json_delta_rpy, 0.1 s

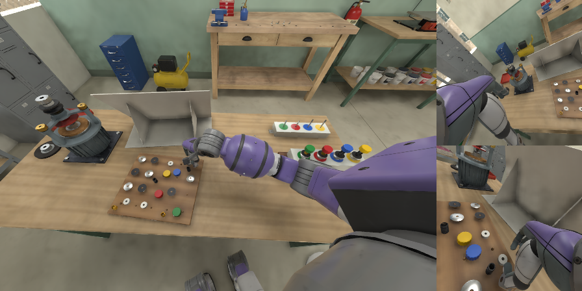R 486 -54 41, -3 16 -99, 99 17 0, 17, tips 17 24 106, 17 70 107, 6 43 74, -10 40 66. L 339 383 429, 0 0 -100, -100 0 0, 96, tips 15 12 123, 21 -106 124, 4 -106 125, -12 -107 122. Base. Head -24 53. Camera 146 -30 566, 55 -25 -80, -41 -91 0

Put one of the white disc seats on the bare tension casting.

{"right": {"position": {"x": 1.6, "y": 3.3, "z": -1.2}}}
